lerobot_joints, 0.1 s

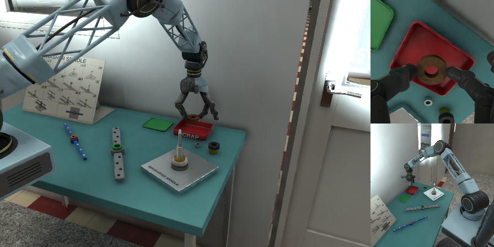R joints 26 56 31 80 -33 52 60, 846 -99 84, 1 0 -100, 69 -72 1, 46, tips 0 -37 175, 30 94 176, 0 33 178, -30 94 176. Torso joints 520. Camera -197 -794 669, 73 52 -45, 58 -81 1
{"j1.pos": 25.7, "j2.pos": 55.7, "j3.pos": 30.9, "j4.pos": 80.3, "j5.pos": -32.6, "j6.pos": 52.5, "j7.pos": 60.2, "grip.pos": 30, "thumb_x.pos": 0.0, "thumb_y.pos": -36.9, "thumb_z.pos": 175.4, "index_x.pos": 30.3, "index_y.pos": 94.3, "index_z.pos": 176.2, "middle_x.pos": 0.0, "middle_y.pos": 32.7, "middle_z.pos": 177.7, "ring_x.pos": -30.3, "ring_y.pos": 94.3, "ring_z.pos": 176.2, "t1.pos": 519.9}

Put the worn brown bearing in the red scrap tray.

{"j1.pos": 26.3, "j2.pos": 57.0, "j3.pos": 30.6, "j4.pos": 81.2, "j5.pos": -33.8, "j6.pos": 50.6, "j7.pos": 61.1, "grip.pos": 21, "thumb_x.pos": 0.0, "thumb_y.pos": -25.4, "thumb_z.pos": 172.7, "index_x.pos": 30.3, "index_y.pos": 94.2, "index_z.pos": 176.0, "middle_x.pos": 0.0, "middle_y.pos": 15.5, "middle_z.pos": 173.0, "ring_x.pos": -30.3, "ring_y.pos": 95.1, "ring_z.pos": 176.1, "t1.pos": 520.3}
